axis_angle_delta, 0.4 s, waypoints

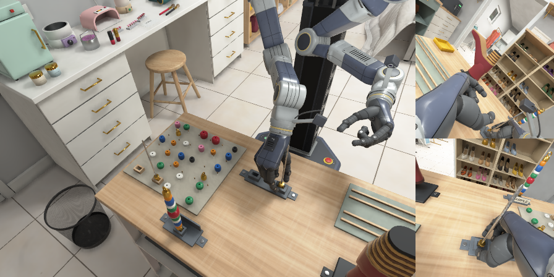R 563 122 37, 8 33 -94, 96 -27 -2, 16, tips 15 26 124, 15 69 126, 6 43 74, -10 41 66, -21 40 59. L 445 235 172, 78 -60 -18, -61 -79 0, 21, tips 15 -21 125, 15 -72 125, 6 -44 74, -10 -40 66, -22 -39 60. Base. Camera 992 237 652, -55 -45 -71, -55 83 -9

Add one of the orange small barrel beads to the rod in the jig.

right position: -0.2 -0.5 0.4; gripper: 1.6; thumb: 0.0 0.0 0.0; index: 0.0 0.0 0.0; middle: 0.0 0.0 0.0; ring: 0.0 0.0 0.0; little: 0.0 -0.1 0.1
left position: 0.0 0.0 0.0; rotation: 0.63 0.78 -0.05 0.1; gripper: 2.1; thumb: 0.0 0.0 0.0; index: 0.0 0.0 0.0; middle: 0.0 0.0 -0.1; little: 0.0 0.0 0.0
base: 0.0 0.0 0.0
